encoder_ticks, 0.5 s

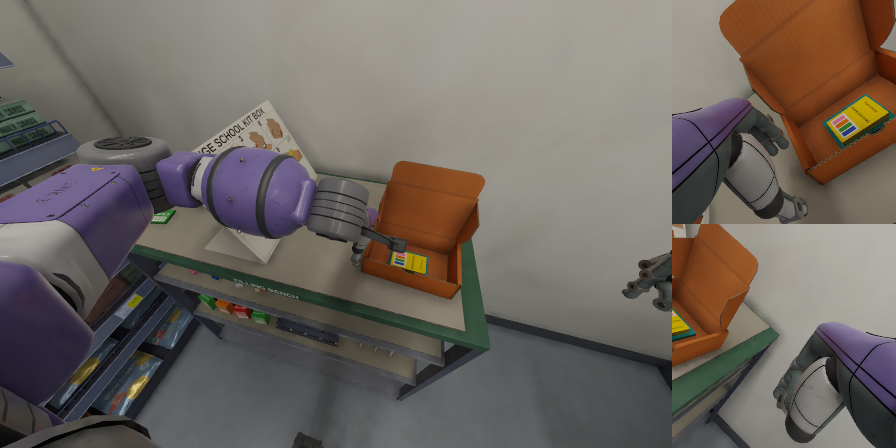R joints 30 111 -30 127 80 -18 22, 417 -329 1088, 19 8 -98, 92 33 21, 0, tips 21 44 80, 17 48 125, 6 43 75, -10 40 66. L joints 93 43 -91 130 39 -87 88, 427 80 1005, 1 0 -100, -100 1 -1, 60, tips 15 -9 124, 21 -84 126, 4 -84 125, -13 -85 121. Torso joints 497. Base. Head 20 46. Camera 124 28 1391, 65 24 -72, 34 -94 0
2390,3311,1712,3493,2962,1844,2299,0,21,44,80,17,48,125,6,43,75,-10,40,66,3111,2533,1017,3527,2490,1056,3052,60,15,-9,124,21,-84,126,4,-84,125,-13,-85,121,497,0,0,2048,2277,2572

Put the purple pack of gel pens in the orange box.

2388,3308,1713,3492,2957,1841,2303,0,21,45,80,17,47,125,6,43,75,-10,40,66,3212,2843,1093,3601,2637,1295,2756,60,15,-9,124,21,-85,126,4,-84,125,-13,-85,121,498,0,0,2048,2276,2572
